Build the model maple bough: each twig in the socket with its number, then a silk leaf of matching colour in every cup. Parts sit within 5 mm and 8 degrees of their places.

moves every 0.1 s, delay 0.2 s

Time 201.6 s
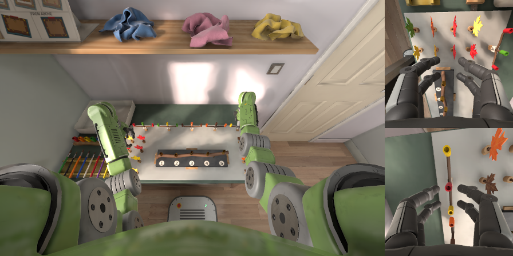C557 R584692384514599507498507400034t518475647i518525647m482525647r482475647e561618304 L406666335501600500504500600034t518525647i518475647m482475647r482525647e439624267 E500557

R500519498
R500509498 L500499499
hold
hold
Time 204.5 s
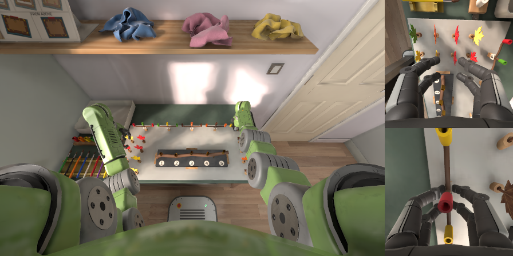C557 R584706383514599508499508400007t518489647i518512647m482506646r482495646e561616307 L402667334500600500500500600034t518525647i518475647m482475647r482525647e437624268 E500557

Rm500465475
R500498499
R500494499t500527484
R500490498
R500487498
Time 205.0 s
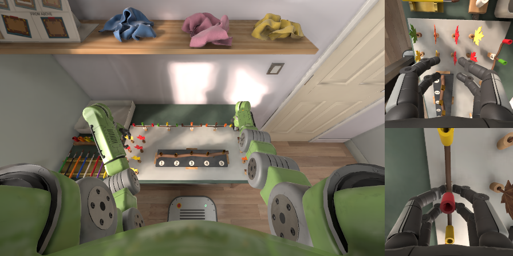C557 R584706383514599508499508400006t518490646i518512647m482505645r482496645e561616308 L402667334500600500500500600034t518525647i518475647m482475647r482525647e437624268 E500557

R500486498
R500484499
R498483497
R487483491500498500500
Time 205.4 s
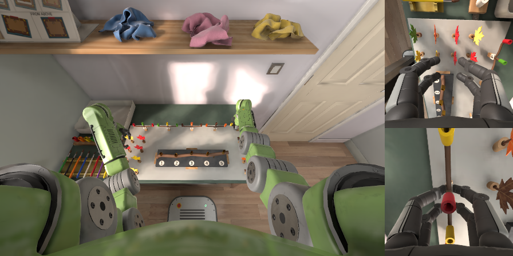C557 R584702383514599508499508400006t518490646i518512647m482505645r482496645e561618305 L402667334500600500500500600034t518525647i518475647m482475647r482525647e437624268 E500557

R474485484500496500500
R462487477499494500500
R455488474499493500500
R452489472498491500500
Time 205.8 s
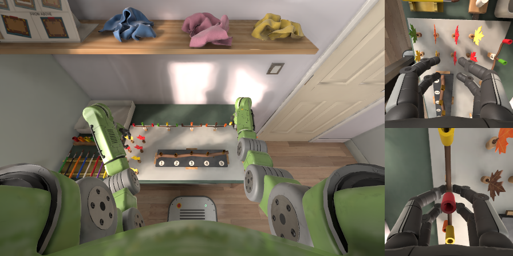C557 R579696380514599509502509400006t518490646i518512647m482505645r482496645e558623299 L402667334500600500500500600034t518525647i518475647m482475647r482525647e437624268 E500557

R452490472498490500500
R452491472498489500500
R451492472498488500500
R451491472498487500500
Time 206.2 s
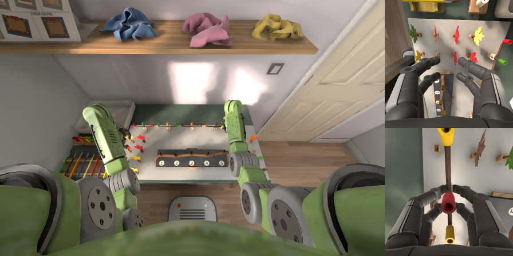C557 R560691370513599509514507401006t518490646i518512647m482505645r482496645e550629287 L402667334500600500500500600034t518525647i518475647m482475647r482525647e437624268 E500557

R451491471498487500500
R451491471498487500500
R452492472498487500500
R452492472498487500500
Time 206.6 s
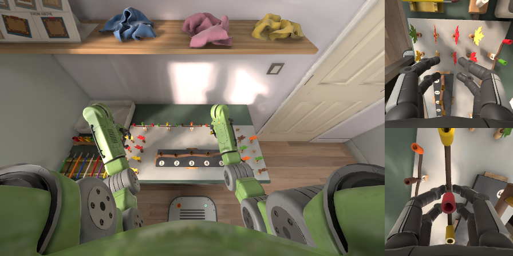C557 R540687359512599510531505405006t518490646i518512647m482505645r482496645e544632277 L402667334500600500500500600034t518525647i518475647m482475647r482525647e437624268 E500557

R452492472498486500500
R452492472499486500500
R451492472499487500500
R452492472499488500500
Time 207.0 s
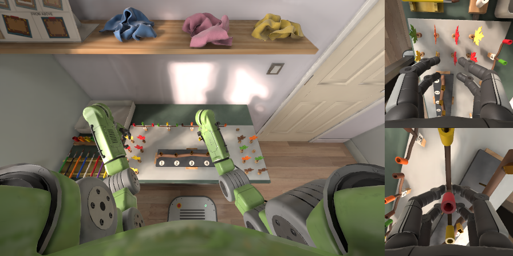C557 R520684348512599510549503413006t518490646i518512647m482505645r482496645e539633270 L402667334500600500500500600034t518525647i518475647m482475647r482525647e437624268 E500557

R452492472498488500500
R452492472498489500500
R452492472499489500500
R454493473499491500500
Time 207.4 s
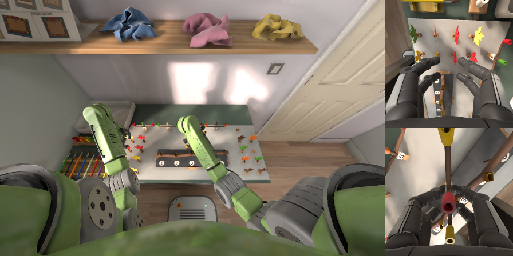C557 R499681337511599511564501423006t518490646i518512647m482505645r482496645e535632266 L402667334500600500500500600034t518525647i518475647m482475647r482525647e437624268 E500557

R456494474499492501500
R462495478499494501500
R470498481499495501500
R482503489
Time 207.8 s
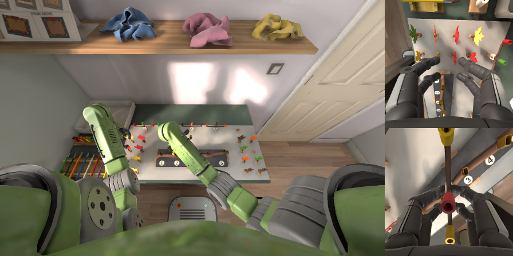C557 R480678326510599511573500432006t518490646i518512647m482505645r482496645e528630266 L402667334500600500500500600034t518525647i518475647m482475647r482525647e438624268 E500557

R492508494
hold
hold
hold
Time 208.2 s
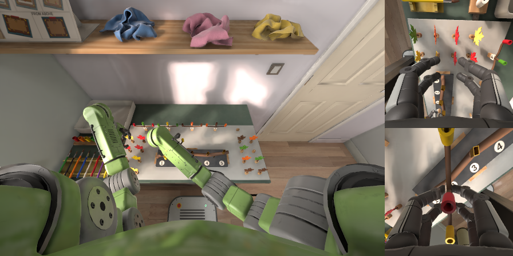C557 R471679321509599511576500435006t518490646i518512647m482505645r482496645e524630266 L402667334500600500500500600034t518525647i518475647m482475647r482525647e438624269 E500557

hold
R501500499
hold
R501501499
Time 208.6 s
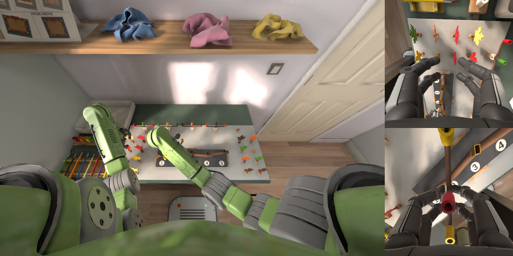C557 R471679321509599510576500435006t518490646i518512647m482505645r482496645e524630265 L402667334500600500500500600034t518525647i518475647m482475647r482525647e438624268 E500557

R501503500
R501505501
R501505501
R501505500501500500500
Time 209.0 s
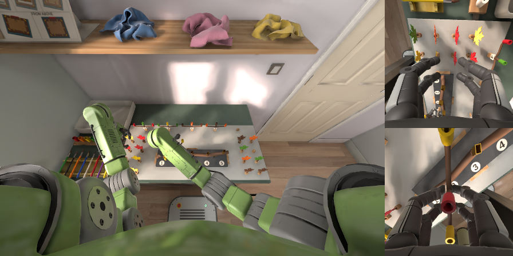C557 R471681321509599510576500435006t518490646i518512647m482505645r482496645e524630265 L402667334500600500500500600034t518525647i518475647m482475647r482525647e438624268 E500557

R501506499
R501506499
R501507499
R501508498
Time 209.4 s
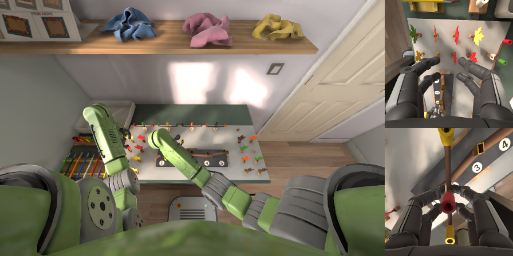C557 R471683321509599511576500435006t518490646i518512647m482505645r482496645e524631265 L402667334500600500500500600034t518525647i518475647m482475647r482525647e438624268 E500557

R502509498
R503508497
hold
R503506498
